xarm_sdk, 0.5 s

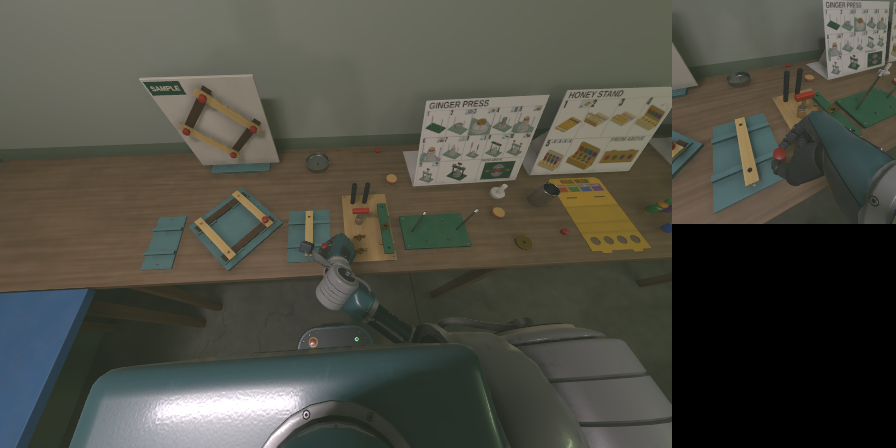R 375 8 93, 36 43 -83, 75 -66 -2, 9, tips 16 30 124, 15 62 125, 6 44 67, -10 41 60, -22 40 54. Base. Head -4 62. Camera 115 -7 726, 47 -3 -88, -6 -100 0
arm.set_servo_cartesian([375.4, 8.1, 93.2, -178.9, -34.0, 47.7])
arm.set_gripper_position(75)
arm.move_thumb(16.1, 29.6, 124.3)
arm.move_index(15.3, 62.3, 125.3)
arm.move_middle(6.4, 43.9, 66.8)
arm.move_ring(-10.1, 41.1, 59.8)
arm.move_little(-21.8, 40.0, 54.1)
base.move(0.0, 0.0, 0.0)
head.move(-3.6, 62.0)

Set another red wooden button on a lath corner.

arm.set_servo_cartesian([383.2, 138.3, 92.7, -177.8, -34.4, 59.3])
arm.set_gripper_position(0)
arm.move_thumb(16.2, 33.7, 123.3)
arm.move_index(15.4, 57.8, 124.1)
arm.move_middle(6.3, 44.0, 67.1)
arm.move_ring(-10.2, 41.1, 59.8)
arm.move_little(-21.4, 40.0, 54.3)
